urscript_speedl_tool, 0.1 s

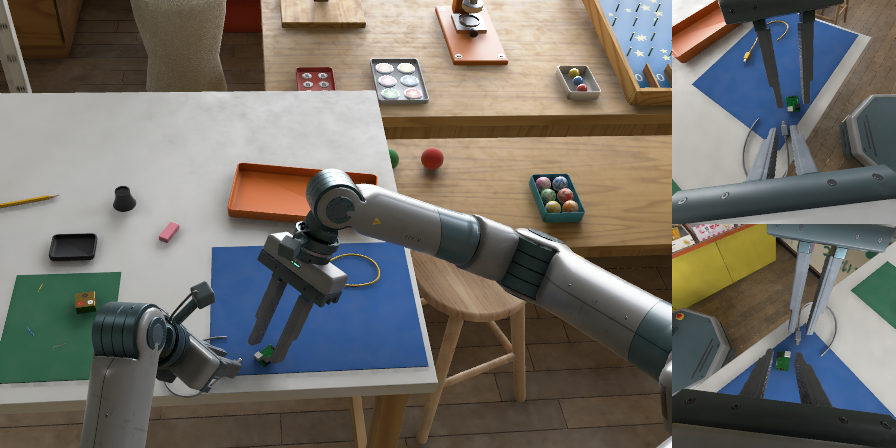R -46 986 689, -34 86 -39, -74 0 67, 37. L -109 986 655, 36 84 41, 74 1 -67, 22. Camera 1015, 4 72 69, 100 -6 0

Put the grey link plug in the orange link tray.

speedl(in_tool([0.064, 0.049, 0.013, 0.01, 0.38, 0.01]), a=5) # right
rq_move(181) # right
speedl(in_tool([-0.067, 0.002, -0.182, 0.00, 0.00, 0.00]), a=5) # left
rq_move(132) # left
